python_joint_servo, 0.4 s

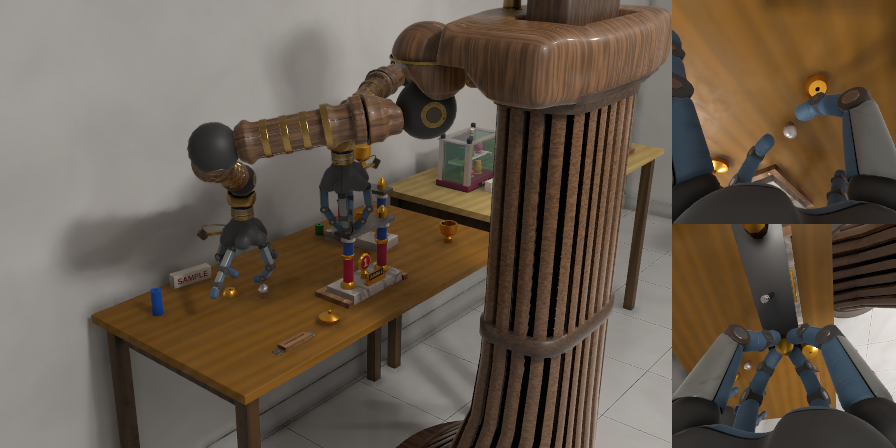R joints 12 86 -103 119 82 -86 -16, 445 76 934, 0 -10 -100, -55 83 -8, 21, tips 0 -21 178, 21 -2 178, 3 20 178, -20 1 178. L joints 51 83 -118 102 77 -65 -111, 632 281 788, 0 0 -100, 97 24 -1, 49, tips 0 34 165, 146 0 158, 0 -34 164, -145 0 159. Torso joints 353. Base. Camera -878 1619 1713, 62 -70 -36, -75 -66 -1
right.servo_j([0.217, 1.509, -1.800, 2.074, 1.432, -1.495, -0.278])
right.gripper.move(0.021)
right.move_thumb(0.000, -0.021, 0.178)
right.move_index(0.021, -0.002, 0.178)
right.move_middle(0.003, 0.020, 0.178)
right.move_ring(-0.020, 0.001, 0.178)
left.servo_j([0.890, 1.455, -2.056, 1.779, 1.338, -1.127, -1.932])
left.gripper.move(0.049)
left.move_thumb(0.000, 0.034, 0.165)
left.move_index(0.146, 0.000, 0.158)
left.move_middle(0.000, -0.034, 0.164)
left.move_ring(-0.145, 0.000, 0.159)
torso.move(0.353)
base.move(0.000, 0.000, 0.000)

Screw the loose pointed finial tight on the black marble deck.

right.servo_j([0.218, 1.506, -1.805, 2.077, 1.424, -1.492, -0.302])
right.gripper.move(0.006)
right.move_thumb(0.000, 0.000, 0.165)
right.move_index(-0.009, 0.005, 0.159)
right.move_middle(-0.004, -0.010, 0.158)
right.move_ring(0.011, -0.004, 0.157)
left.move_thumb(0.000, 0.034, 0.164)
left.move_index(0.146, 0.000, 0.157)
left.move_middle(0.000, -0.035, 0.164)
left.move_ring(-0.147, 0.000, 0.157)
